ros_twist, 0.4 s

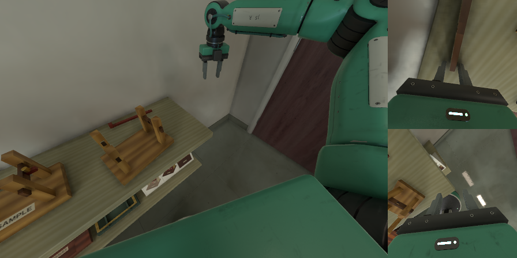R 661 -270 272, 0 0 -100, -4 -100 0, 52. L 466 866 14, 1 0 -100, -78 -63 -1, 31. Base. Camera 130 -21 547, 64 -20 -74, -30 -96 0

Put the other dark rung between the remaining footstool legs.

right_twist: {linear: {x: 0.000, y: 0.000, z: 0.000}, angular: {x: 0.00, y: 0.00, z: 0.00}}
right_gripper: {position: 0.052}
left_twist: {linear: {x: 0.002, y: 0.000, z: 0.000}, angular: {x: 0.00, y: 0.00, z: 0.00}}
left_gripper: {position: 0.000}
cmd_vel: {linear: {x: 0.000, y: 0.000}, angular: {z: 0.000}}
